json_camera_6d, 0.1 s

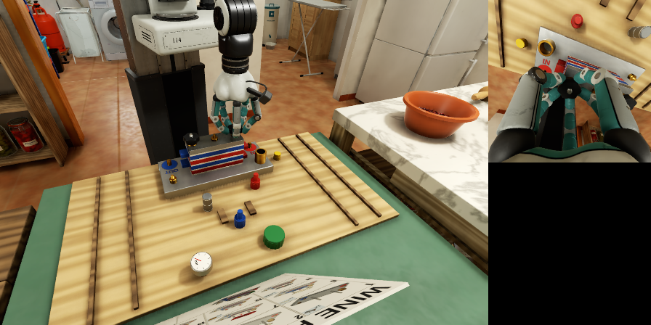R -24 -91 649, -3 78 63, -98 -15 14, 31, tips 0 -25 146, 24 -7 146, 14 19 146, -13 19 146, -23 -7 146. Base. Camera 481, 3 -78 -63
{"arm": {"position": [-0.024, -0.091, 0.649], "rotation": [-0.202, 0.611, -0.765, -0.979, -0.148, 0.140], "gripper": 0.031, "thumb": [0.000, -0.025, 0.146], "index": [0.024, -0.007, 0.146], "middle": [0.014, 0.019, 0.146], "ring": [-0.013, 0.019, 0.146], "little": [-0.023, -0.007, 0.146]}, "base": [0.000, 0.000, 0.000]}

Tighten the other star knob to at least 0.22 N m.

{"arm": {"position": [-0.023, -0.092, 0.649], "rotation": [-0.472, 0.544, -0.694, -0.881, -0.317, 0.351], "gripper": 0.016, "thumb": [0.000, -0.014, 0.141], "index": [0.009, -0.005, 0.139], "middle": [0.007, 0.006, 0.139], "ring": [-0.008, 0.006, 0.139], "little": [-0.006, -0.003, 0.138]}, "base": [0.000, 0.000, 0.000]}
